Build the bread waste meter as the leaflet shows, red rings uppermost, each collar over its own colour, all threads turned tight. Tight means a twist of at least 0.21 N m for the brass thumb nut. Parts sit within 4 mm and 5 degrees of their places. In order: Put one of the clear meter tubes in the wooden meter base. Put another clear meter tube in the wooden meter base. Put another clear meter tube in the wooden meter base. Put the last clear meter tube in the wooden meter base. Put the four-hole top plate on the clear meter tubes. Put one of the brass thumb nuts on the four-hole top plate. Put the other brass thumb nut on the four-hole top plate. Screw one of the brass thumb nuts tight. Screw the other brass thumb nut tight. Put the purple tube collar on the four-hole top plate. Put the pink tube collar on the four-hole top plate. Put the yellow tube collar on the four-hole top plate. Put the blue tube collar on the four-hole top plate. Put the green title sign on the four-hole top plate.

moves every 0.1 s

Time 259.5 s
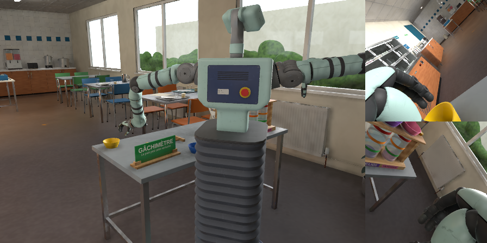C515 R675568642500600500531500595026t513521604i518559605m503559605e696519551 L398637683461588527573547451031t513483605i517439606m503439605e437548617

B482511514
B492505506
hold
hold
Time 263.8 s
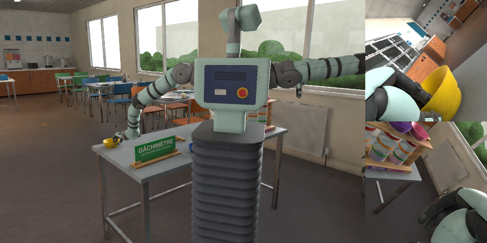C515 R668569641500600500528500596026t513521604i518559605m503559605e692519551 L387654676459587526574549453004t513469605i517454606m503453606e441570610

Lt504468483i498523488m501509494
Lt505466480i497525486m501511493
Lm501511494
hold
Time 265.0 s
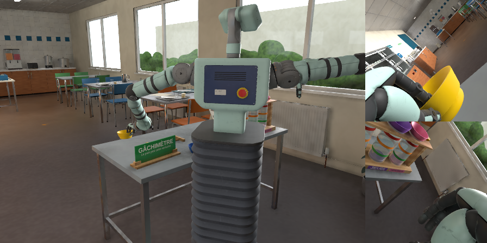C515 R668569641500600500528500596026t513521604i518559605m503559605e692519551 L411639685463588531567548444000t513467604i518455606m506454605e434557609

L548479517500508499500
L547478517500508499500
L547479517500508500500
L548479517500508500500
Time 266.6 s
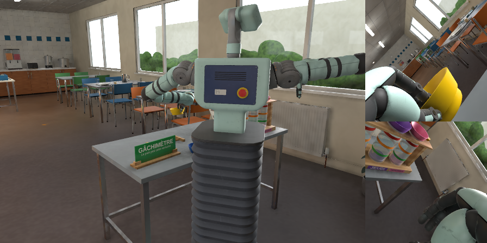C515 R668569641500600500528500596026t513521604i518559605m503559605e692519551 L493606716482589542535546419000t515466604i518454606m504454605e451564634

L548479506501508499500e524506519
L549480504500508499500e525506519
L549479502500508500500t504468482i497526486m500511494e527505519
L549480501500508500500e529504518
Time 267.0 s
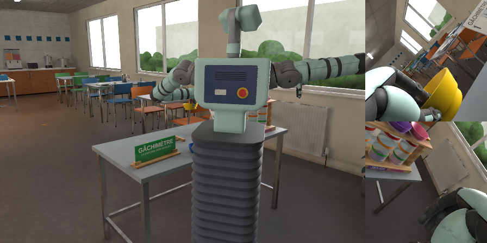C515 R668569641500600500528500596026t513521604i518559605m503559605e692519550 L518596719488589544524546414000t515466604i518454606m503454605e463567643

L550479501500508499500e531502518
L549479501500508499500e532499518
L548480501500508499500e533498517
L549480501500508499500e534496516
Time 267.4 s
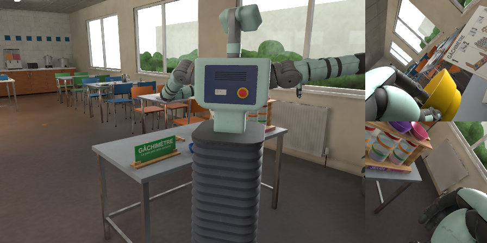C515 R668569641500600500528500596026t513521604i518559605m503559605e692519550 L541588720494589545514545412000t515466604i518454606m502455605e477567651

L549479501501508499500e535493515
L548479501501508500500e536491514
L548479501500508499500t503469482i497527485m502510494e537489513
L548479501500508499500e537487511
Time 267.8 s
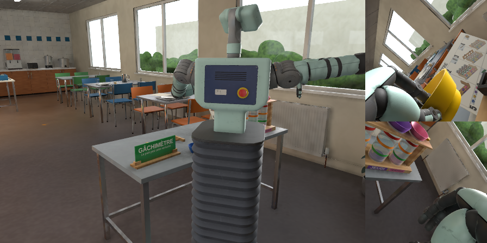C515 R668569641500600500528500596026t513521604i518559605m503559605e692519550 L563579722499589545503545411000t514466604i518454606m502455605e493563658

L548479501500508499500e537484509
L548479501500508499500e538482508
L548480501500508499500e538481506
L548485501500508499500e538482503
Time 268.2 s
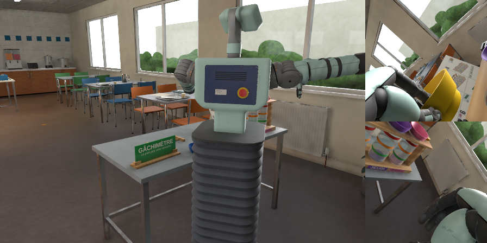C515 R668569641500600500528500596026t513521604i518559605m503559605e692519550 L586571723505589544493545411000t514466604i518454606m502455605e511556662

L546492501500508499500e537484499
L537509501501507499500e530493495
L526526501501505499500e522502493
L513532500t502469482e513508493
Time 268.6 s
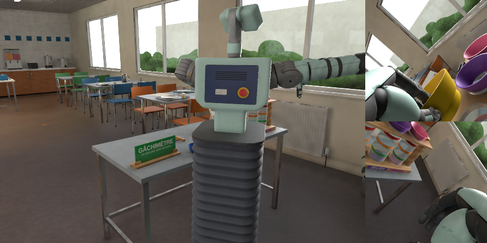C515 R668569641500600500528500596026t513521604i518559605m503559605e692519550 L603573724509589544485545412000t514466604i518454606m502455605e525552660

L503529500e505510495
L498517500
hold
L498499499
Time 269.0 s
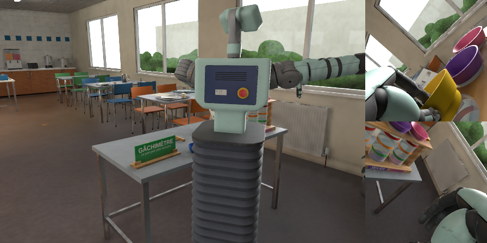C515 R668569641500600500528500596026t513521604i518559605m503559605e692519550 L605584725510589544484545412000t514466604i518454606m502455605e526555659

hold
hold
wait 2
L497498499
hold
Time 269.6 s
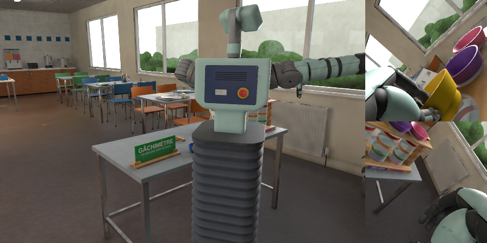C515 R668569641500600500528500596026t513521604i518559605m503559605e692519550 L605584725510589544484545412000t514466604i518454606m502455605e525555659

Lt501469483i497528484m503511494
hold
hold
L499500499501500501500i497527485m497509495
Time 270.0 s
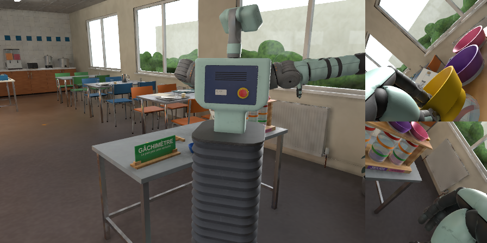C515 R668569641500600500528500596026t513521604i518559605m503559605e692519550 L605584724510589544484545412000t512467604i518456606m508454605e525555659

L500502498502501502500t505468482i497524486
L501503497503501502500t509468482i498521487m497513493
L501503497503500502500t514469483i498518489m500516491
L501503498503500503500
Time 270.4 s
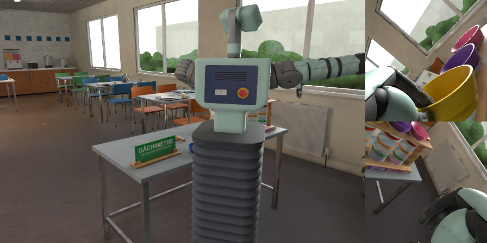C515 R668569641500600500528500596026t513521604i518559605m503559605e692519550 L605585724508588547482547414000t504466603i517461604m505451606e527556658

L501503498t515468482i498517490
L499504499501500501500
L498505499t517468482
L499504499
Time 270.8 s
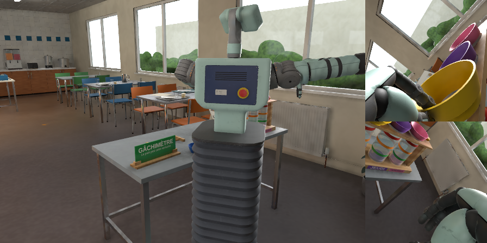C515 R668569641500600500528500596026t513521604i518559605m503559605e692519550 L606588724505587549481549415000t505466603i518462604m508451606e528557657

L499504500
L499504501501500500500t518467481m497517490
L499504501503500500500
L498505500503500499500t519467480
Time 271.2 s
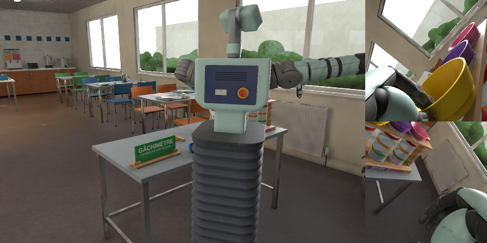C515 R668569641500600500528500596026t513521604i518559605m503559605e692519550 L606590724506586551481551416000t506467604i518460604m504451606e528558657

L498507500503500499500
L498509500504500500500t519466480i498519489m501516491
L499498502498500501500i497522488
Lt509468481m501513493
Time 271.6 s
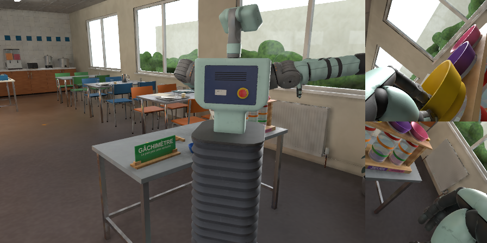C515 R668569640500600500528500596026t513521604i518559605m503559605e692519551 L606590724506585553481553417000t510467604i518456606m502453605e528558657

L499500502498500500500t506467481i497524487m502510495
Li497526485m502507496
L498497498
hold
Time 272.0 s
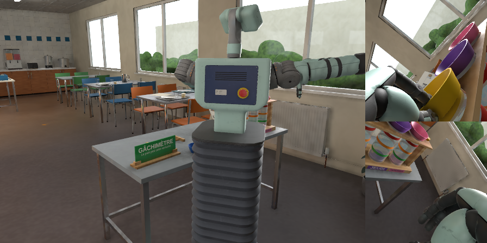C515 R668569641500600500528500596026t513521604i518559605m503559605e692519550 L606590725506586551481551416000t509467604i518456606m503453605e528558657

L499495499500500500500i497524486m501510495
L499491500499500500500
L499488500
L499486499
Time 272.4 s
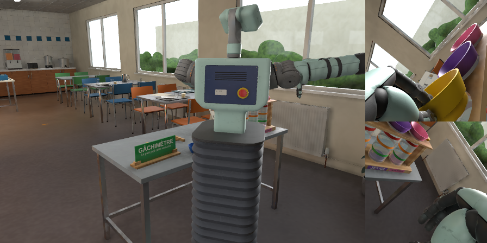C515 R668569641500600500528500596026t513521604i518559605m503559605e692519550 L606588725506586550481550416000t508466604i518457606m505452605e528557657

L499488498
L499492498i497522488m499513494
L499496499
hold
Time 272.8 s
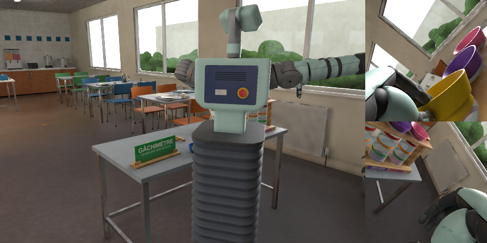C515 R668569641500600500528500596026t513521604i518559605m503559605e692519550 L606585725506586550481550416000t506466603i518458605m502451606e528556658

Lt512468482m502514492
L498500499501500498500
L498502498502500492500
L497503498502500486500
